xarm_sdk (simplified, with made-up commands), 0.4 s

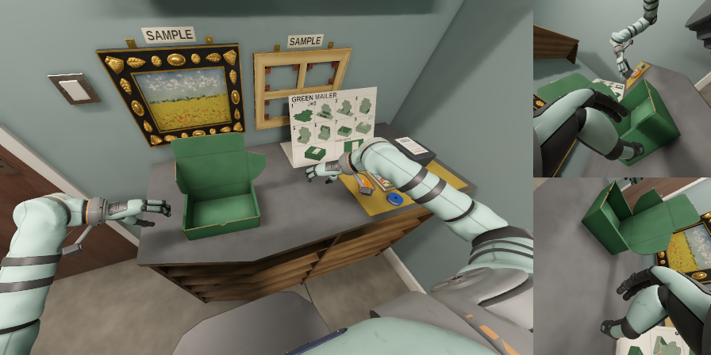R 428 -325 120, 30 -14 -94, 50 87 3, 44, tips 12 11 104, 18 68 106, 3 68 105. L 436 176 114, 5 -44 -90, -9 89 -44, 44, tips 13 -11 105, 18 -67 105, 4 -68 105. Base. Head -18 44. Camera 107 -26 567, 64 -22 -74, -31 -95 2
right.set_servo_cartesian([427.9, -324.9, 120.2, 178.3, 19.3, 149.6])
right.set_gripper_position(465)
right.move_thumb(12.2, 10.8, 103.9)
right.move_index(18.1, 67.6, 105.5)
right.move_middle(3.0, 67.5, 105.3)
left.set_servo_cartesian([435.8, 175.7, 114.1, -153.8, 0.1, -173.9])
left.set_gripper_position(464)
left.move_thumb(12.8, -11.0, 104.6)
left.move_index(17.8, -67.5, 105.3)
left.move_middle(3.6, -67.7, 105.3)
base.move(0.0, 0.0, 0.0)
head.move(-17.9, 43.7)

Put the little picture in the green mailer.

right.set_servo_cartesian([412.1, -443.9, 108.7, 174.5, 14.0, 129.5])
right.set_gripper_position(464)
right.move_thumb(12.4, 10.9, 103.9)
right.move_index(18.2, 67.1, 105.4)
right.move_middle(3.0, 67.2, 105.0)
left.set_servo_cartesian([435.7, 175.5, 114.0, -153.8, 0.1, -173.9])
left.set_gripper_position(467)
left.move_thumb(12.8, -11.4, 104.6)
left.move_index(17.7, -67.3, 105.4)
left.move_middle(3.6, -67.6, 105.4)
base.move(-0.1, 0.0, 0.0)
